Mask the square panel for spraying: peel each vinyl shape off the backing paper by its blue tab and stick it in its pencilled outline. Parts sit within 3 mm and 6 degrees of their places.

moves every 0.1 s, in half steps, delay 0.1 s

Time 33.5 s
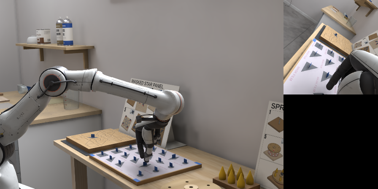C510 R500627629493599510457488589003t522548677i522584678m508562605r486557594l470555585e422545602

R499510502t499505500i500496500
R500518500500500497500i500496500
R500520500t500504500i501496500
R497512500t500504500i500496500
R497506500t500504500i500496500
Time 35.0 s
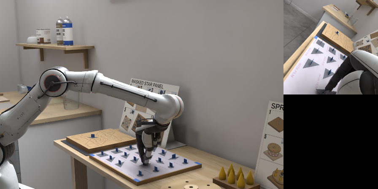C510 R501630629495599510457489589000t522558676i523575677m509562597r486557586l470557577e423545602

R481456531500512500500
R469456560500518500500m500500496r500501497l500501497
R459468584500522500500
R451482600500524500500m500501497r499502498l500501498
R447492605501524498500
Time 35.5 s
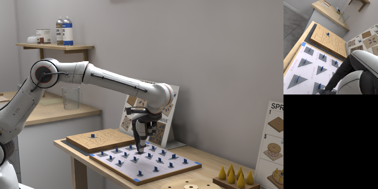C510 R495621642495599510469489595000t522558676i523575677m509562591r486559581l469559573e412537606

R446496606501524498500
R446496609501524498500m500501499r500502499
R446498609501524498500
R447498607503524497500
R447498607504524498500
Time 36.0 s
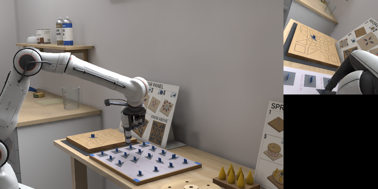C510 R482620671497600509491491599000t522558676i523575677m509564589r486561580l469559572e395527613

R447498607504524498500
R446498609504524498500
R446498609503524497500
R448504606503524497500
R448508603504522498500
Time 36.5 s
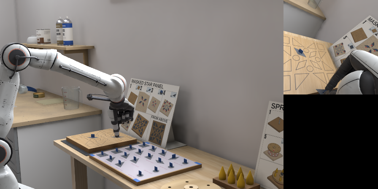C510 R469620697499600510512490599000t522558676i523575677m509564589r486562580l469559572e382523617

R453510591504522498500
R463510577503520497500
R473508553503514497500
R483504533
R494500513503502500500
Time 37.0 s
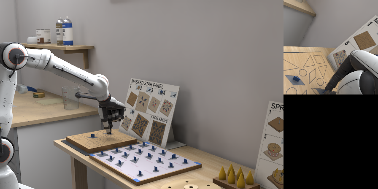C510 R457624723502600510532490594000t522558676i523575677m509564589r486562580l469559572e378523621

R499498504
hold
hold
R500510497501498498500
R503522497500496497500
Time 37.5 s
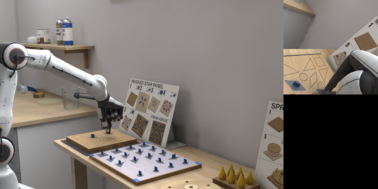C510 R456624725502599511532489594000t522558676i523575677m509564589r486562580l469559572e378523622

R503526497
R501520498500498500500
R498514499
R498510499
R498506499
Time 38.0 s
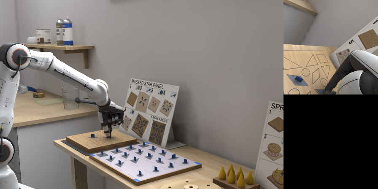C510 R457629725503599511530489595000t522558676i523575677m509564589r486562580l469559572e380524623

R498508499
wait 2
R498506499t500503499i500496499
R498504499t500499500i500499500
Ri500501500
Rt500498500i500501499
Rt500497500i500502499
R498502499t500496500i499503500
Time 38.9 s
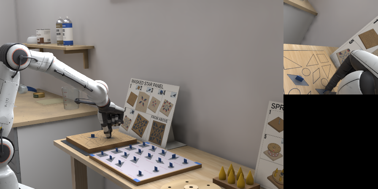C510 R457630725503599511530489595000t521557675i523577677m509564589r486562580l469559572e380524623

R498500499t500494501i499505501
R498498499t500494501i499503500
R500492497t501494501i500501500
R501484496t500495501
R505468488501506498500i500501500m500500503r500499502l500499502
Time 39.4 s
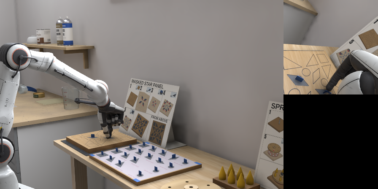C510 R457629725503599511530489595000t522552676i523581677m509564589r486562580l469559572e380524623

R511458478500512500500i500502501m500498507r500497505l501498505
R529462454500518500500i500503501m500496508r500497509l500498504
R547472430500522500500i499502500m499499509r500499506l501498507
R560486412500524500500i499501500r500500505l501499505
R566494401500524500500m499501506r500500503l501500504
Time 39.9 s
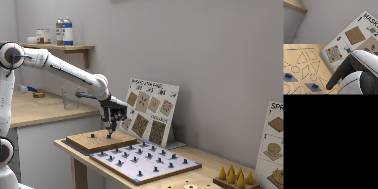C510 R463621716504599511542488590001t521549676i523584678m509561598r486558588l469556578e375522617

R569500398499526502500m500500503r500500503l500500502
R568500400497526500500m500500503r500500503l500500503
R568500400497524500500m500500502r500499502
R568500400498524499500r500499502
R569500398498526499500r500499501
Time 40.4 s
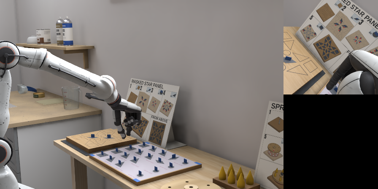C510 R480620692506599510560488579002t521549676i522584678m509562604r486558592l469556583e375521612

R569500398496526499500
R569502398496524499500
R568504400498524499500
R566512401498526499500
R569518401497526500500
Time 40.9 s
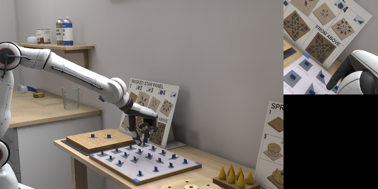C510 R500621662507599509578489562002t521549676i522584678m509562605r486557594l469556584e379522610

R560524412497524500500
R549524428497522497500
R532518451497514497500
R519512469497508497500
R509506487
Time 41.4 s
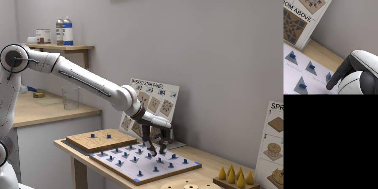C510 R515626640508599507589490545002t521549676i522584678m509562605r486557594l469556584e388524608

R503502497498502499500
hold
R497498500
Rt500501500i500497500
R496508502t500503500i501495500
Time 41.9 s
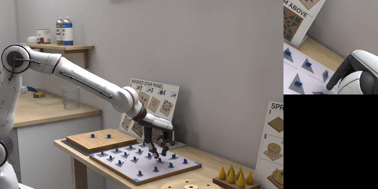C510 R516627638509599506590490543002t521549676i522584678m509562605r486557594l469556584e388524608

R495516503500500497500i501495500
R495518503t500503500i501495500
R496510502t500503500i500495500
R499504502t500503501i500495500
Rt500503501i500499500
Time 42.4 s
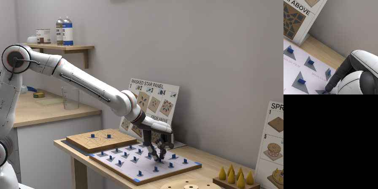C510 R515630639510599505589489543000t522553676i523578679m509562605r486557594l469556584e389525608

Rt500504500
Rt500502499i501496499
Rt500504498i501492498m500500499r500500499l501500499
R498498499t501507497i502488496m500500495r500500496l501501496
Rt501510497i502489496r500500496
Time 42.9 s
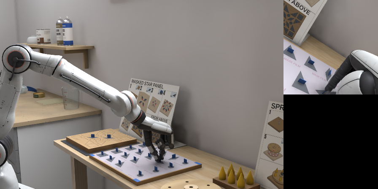C510 R515631639510599505589489543000t522556677i524574679m509562605r486557593l470556584e389525608

R498494499m500500495r500500496l501501496
R499488502i501491497m500500496r500500496l501501497
R497482503500502500500m500500496r500500496l500501497
R491470511500506500500m500500496r500501496l500501497
R482458521500510500500m500500496r500501496l500501497
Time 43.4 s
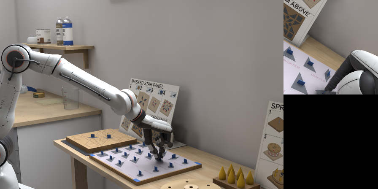C510 R515629639510599505590489543000t522556676i524573678m509562597r486557587l470558578e388524608

R468458544500508500500m500500496r499501496l500501497
R454470563500506500500m500500496r499501496l500501497
R446484575
R445492579500502500500m500502498r500502498
R445498579499502502500
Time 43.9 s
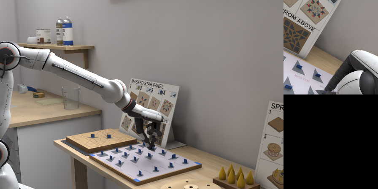C510 R506620653511599505592488537000t522556676i524573678m509562591r486559581l469560573e377522610

R442500579499502502500
R442498579502502501500
R443498578502502501500
R445498579502504501500
R444500581502504501500
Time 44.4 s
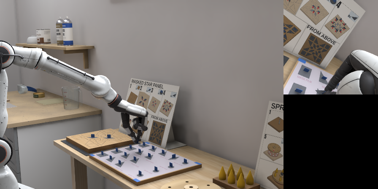C510 R493620672511599504593488535000t522556676i524573678m509564590r486560580l469560573e370521611

R442500579502506501500
R443500578502508501500
R445500579502516501500
R445500579502522501500
R444498581502530501500
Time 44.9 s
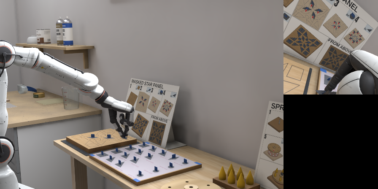C510 R476620696511599503596489527000t522556676i524573678m509564590r486560580l469560573e369521614

R445498579502536501500
R445500579499540502500
R445502579499540502500
R444506581500540503500
R446510578500540503500
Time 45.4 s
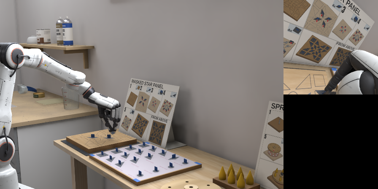C510 R461620718512599500599488493000t522556676i524573678m509564590r486560580l469560573e373524630

R453514567500532503500
R460514555500524503500
R473510537500512503500
R485506521
R495502506
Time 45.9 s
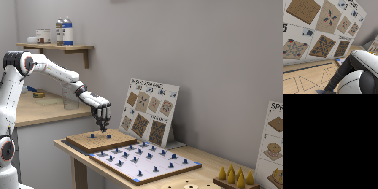C510 R449623736511599497594488467000t522556676i524573678m509564590r486560580l469560573e376533650

R500500500
hold
hold
R501508498500498500500
R500518500500496500500
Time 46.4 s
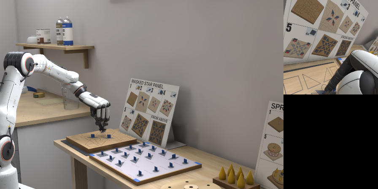C510 R448624737510599497594489468000t522556676i524573678m509564590r486560580l469560573e376534651

R498522499501496498500
R498518499
R500512497
R501508498
R500506497
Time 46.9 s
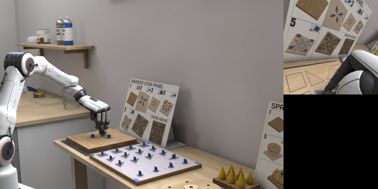C510 R448628737511599497595489470000t522556676i524573678m509564590r486560580l469560573e376534651

R500506497
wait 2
R500504497t502507498i501493498m500500499r500501499
R500502497t500502499i500498499m500500499
Rt500499500i500501500m500500501r500499500
Rt500499500m500500501r500499500
Rt500498500i500502500
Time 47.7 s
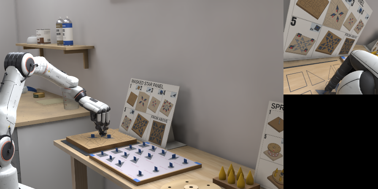C510 R448629737511599498595489470000t521556676i523575678m509564589r486560580l469560573e376534652

Rt500497500i500502500
Rt500493500i499508500m500499502r500500502l500499502
Rt500490501i498509500m500497505r500499502l500500504
R500496497t500490501i499507500m500499504r500498508l501497507
R500494497t500491501m500499510r500499506l500498504
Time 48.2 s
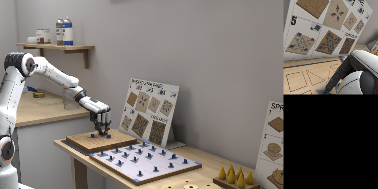C510 R448630737511599497595489470000t521551676i523581678m509562593r486559581l469559575e376534652

R500490497i500501500m500500508r500499504l501497505
R501484496498500499500m500500507r499500503l501498504
R508472491498504499500t500503500m500500503l501499504
R517462480500510500500t500506500m500500503r500500503
R539464457502516501500r500500503l500500502
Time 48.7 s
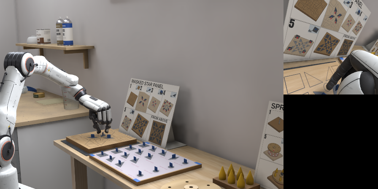C510 R448627737512599497594488470009t521543677i522584678m509562603r486557589l470555582e376534651

R560474433500520500500r500500503
R576484418500524500500
R581492412500524500500
R584500409499522502500r500500501
R587500406498522499500
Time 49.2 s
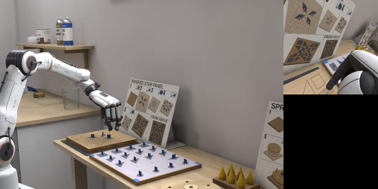C510 R463620722510599496588489453003t521548677i522584678m509561605r486557593l469555585e381532645

R584498409498522499500
R583498410498522499500
R585498407498524499500
R584498409498522499500
R583500410498522499500
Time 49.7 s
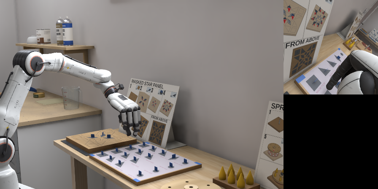C510 R488620694508599493575490434003t521548677i522584678m509562605r486557594l469555585e390532640

R583500410498522499500
R584500409498522499500
R585502407498522499500
R584510409500522497500
R580518413500522497500
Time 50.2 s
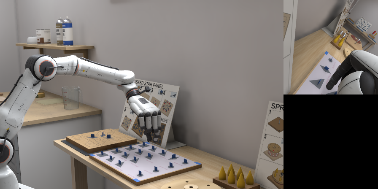C510 R511621669505600492560490420003t521548677i522584678m509562605r486557594l469555585e402537637

R571522424497522497500
R560522436497518497500
R539516457500512497500
R523508473500508497500
R509502489
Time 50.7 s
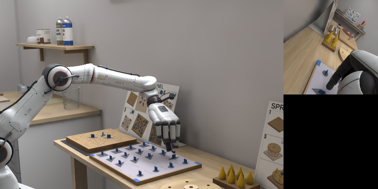C510 R529627650504599491545490411003t521548677i522584678m509562605r486557594l469555585e416546636

hold
R497498500
hold
hold
hold
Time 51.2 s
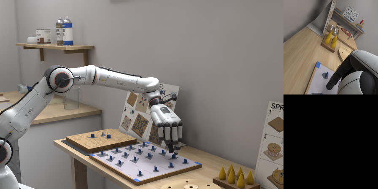C510 R530627649505599490543489410003t521548677i522584678m509562605r486557594l469555585e417547635

R497498500
R496496502
hold
hold
hold
R499510502t500505500i500495500
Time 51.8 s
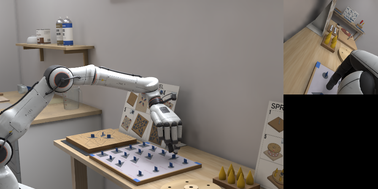C510 R530627649505599490543489410003t521548677i522584678m509562605r486557594l469555585e417547636

R500520503
R500520503t500505500i501494500
R499510502t500505500i501494500
R497504500t500505500i501494500
Rt500505500
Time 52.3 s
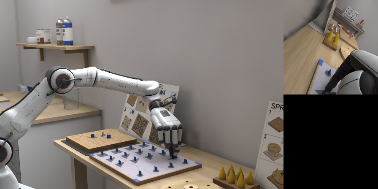C510 R530631650505599490543489410000t521555677i523578679m509562605r486557594l469555585e418549636

Rt500502499i500496498
Rt501505498i501493497m500500497r500500497l501501497
R498498499t501509496i502489496m500499495r500500496l501501496
Ri502491497r500500496l502501496
R498496499i502490497m500500495r500500496l501501496
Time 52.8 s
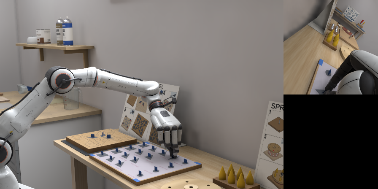C510 R530631650505599490543489410000t522557676i524575678m509561602r486557590l470556581e418549636

R498494499m500500495r500500496
R498488499500498500500m500500496r500501496l500501497
R496480502m500500496r500501496l500501497
R484466510500492500500i501491497m500500496r500501496l500501497
R469458521500486500500m500500496r500501496l500501497
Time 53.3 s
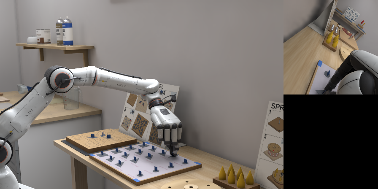C510 R530628650505599490544489411000t522557676i524574678m509561595r486558584l470558576e418548636

R442458540500482500500m500501497l500501497
R419468560500478500500t501510497m500501497r499501498
R405480571500476500500
R399492574500476500500m500502498r499502499l500501499
R399498574500478500500
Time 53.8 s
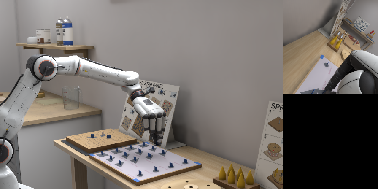C510 R511620665507599491561488422000t522557676i524574678m509562590r486559580l469559573e402536635

R399498574502478501500
R401498576502476501500
R400498573500476503500
R399500574502476504500
R401500576502476504500
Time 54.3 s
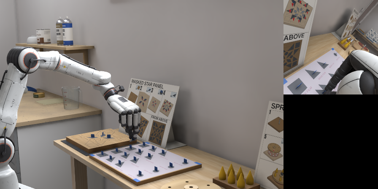C510 R485620685510599493577488437000t522557676i524574678m509564589r485561580l469560572e386528633

R401498576500478503500
R399500574502478501500
R399504574503476503500
R405508571502476504500
R417510563500478503500
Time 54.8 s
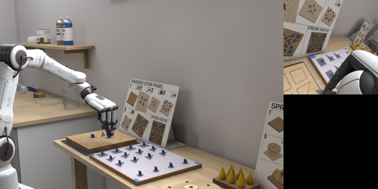C510 R458621706511599495589488456000t522557676i524574678m509564589r485561580l469560572e375525633

R430512553500480503500
R453510536503486503500
R472506521503492503500
R488502508
hold
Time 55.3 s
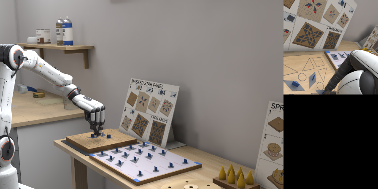C510 R444623717511599497594488467000t522557676i524574678m509564589r485561580l469560572e371525634

R501498498
hold
hold
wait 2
R503500497
hold
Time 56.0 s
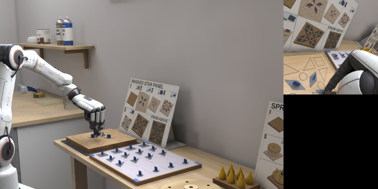C510 R443624717510599497594489468000t522557676i524574678m509564589r485561580l469560572e371525634

hold
hold
R500508497
R498518496500498500500
R498522496
R500516497500498500500
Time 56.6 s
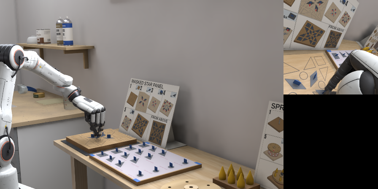C510 R444626717510599497594489468000t522557676i524574678m509564589r485561580l469560572e371525635

R500510497
R500508497
R501506498
R501504498
hold
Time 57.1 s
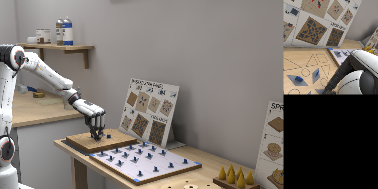C510 R444629717510599497594489469000t521557676i524574678m509564589r485561580l469560572e371526636

R500504497
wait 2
Rt501504499i501496499
R501502498t500499500i500499500
Ri500501500
R500502497t500498500i500501500
Ri500502500
Rt500497500i499503499
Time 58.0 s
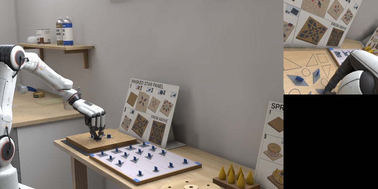C510 R444630717510599497594489469000t521556676i524576679m509564589r485561580l469560572e371526636

Rt500491500i498511500m500498506r500499502l501497503
Rt500489501i499508500m500499506r500497509l500498504
R500498497t500489501m500499511l501497508
R500496497t500491502m500500506r500499504l501499505
R500490497t500493501m499501505r500500503
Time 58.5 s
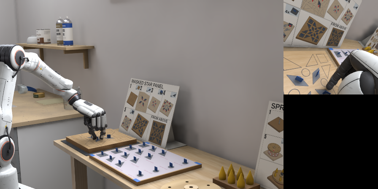C510 R444629717510599497594489469004t521548676i523585678m509562596r486558587l469557577e371526636

R501484498500496500500m500500503r500500503l501500502
R507470492500482500500t500502500m500500503l500500502
R518460482500466500500t500506500m500500503r500500503l500500502
R542462460501456498500m500500503r500500503l500500503
R564472441501456498500l501500502
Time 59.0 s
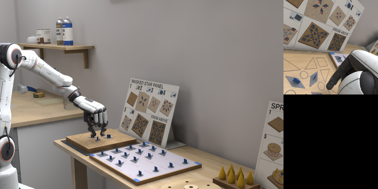C510 R445624716510599498598489482007t521545677i523585678m509562603r486557592l469556582e370523629

R580484429502460501500
R588492423502464501500t500501500l501499501
R592498418501470498500
R592498418503476497500
R590498419503484497500
